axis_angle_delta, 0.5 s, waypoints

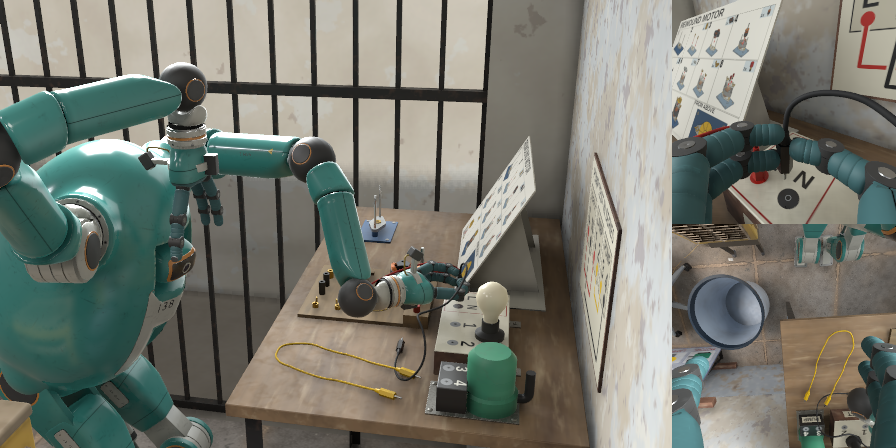R 297 -224 307, 0 0 -100, 0 100 0, 126, tips 0 -75 146, 12 74 147, -12 74 147. L 701 113 107, 76 65 -7, 64 -76 -7, 4, tips 0 12 130, 12 -8 131, -12 -10 131. Base. Camera 777 -1304 778, -21 91 -37, 98 22 -1

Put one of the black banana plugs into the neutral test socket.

right position: 0.0 0.0 0.0
left position: 0.0 -0.3 -0.6; rotation: -0.84 0.55 -0.02 1.6; gripper: 0.0; thumb: 0.0 -1.6 -1.1; index: 0.0 1.2 -0.8; middle: 0.0 1.4 -0.8
base: 0.0 0.0 0.0
